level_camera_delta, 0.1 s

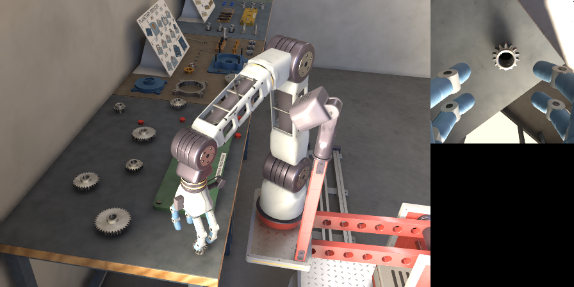R -28 748 726, 0 100 0, 63 0 -78, 63, tips 19 -40 147, 18 40 147, -18 40 147, -18 -40 147. Base. Camera 826, 2 55 83, 100 -3 0

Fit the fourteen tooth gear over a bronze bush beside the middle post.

R501517495500501500501t500500500i500501500m500500500r500500500 B500500500
